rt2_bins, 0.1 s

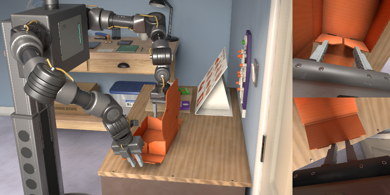R 516 -308 40, 25 32 -91, 97 -6 25, 22. L 530 65 76, 1 0 -100, -100 4 -1, 66. Base. Camera 902 -1486 785, -26 90 -36, 96 27 -2

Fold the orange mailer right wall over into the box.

0 128 129 131 127 120 141 205 128 128 128 128 128 128 100 128 128 128
